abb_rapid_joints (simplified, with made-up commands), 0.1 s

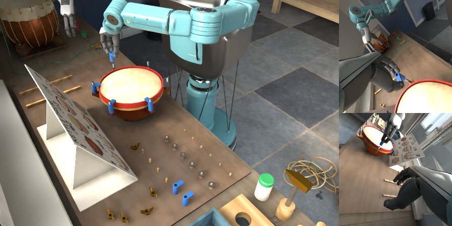R joints 69 71 -34 107 99 -80 -20, 499 -330 212, 0 0 -100, 62 79 0, 60, tips 15 9 124, 21 84 125, 4 84 125. L joints 117 16 -95 86 122 -56 -33, 496 -60 211, 0 -1 -100, 11 99 -1, 28, tips 15 -25 124, 23 -67 125, 6 -68 125. Torso joints 187. Base. Camera 1046 800 790, -52 -53 -67, -71 71 -1
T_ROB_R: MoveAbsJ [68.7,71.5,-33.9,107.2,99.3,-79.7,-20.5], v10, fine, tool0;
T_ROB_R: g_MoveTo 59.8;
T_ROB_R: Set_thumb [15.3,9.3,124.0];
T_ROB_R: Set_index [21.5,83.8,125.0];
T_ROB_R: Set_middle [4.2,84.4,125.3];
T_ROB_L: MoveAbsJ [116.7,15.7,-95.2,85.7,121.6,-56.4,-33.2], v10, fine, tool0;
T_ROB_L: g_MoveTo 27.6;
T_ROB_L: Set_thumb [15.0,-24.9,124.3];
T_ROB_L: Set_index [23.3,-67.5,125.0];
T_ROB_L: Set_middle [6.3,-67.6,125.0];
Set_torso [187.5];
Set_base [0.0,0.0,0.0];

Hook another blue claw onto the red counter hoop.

T_ROB_R: g_MoveTo 59.9;
T_ROB_R: Set_thumb [15.4,9.0,124.0];
T_ROB_R: Set_index [21.3,83.0,125.4];
T_ROB_R: Set_middle [4.2,84.6,125.4];
T_ROB_L: MoveAbsJ [116.2,16.2,-95.5,86.7,120.8,-55.5,-32.9], v50, fine, tool0;
T_ROB_L: g_MoveTo 13.1;
T_ROB_L: Set_thumb [15.3,-30.9,122.7];
T_ROB_L: Set_index [22.9,-64.5,124.4];
T_ROB_L: Set_middle [6.3,-63.7,124.2];
Set_base [0.0,-0.1,0.0];
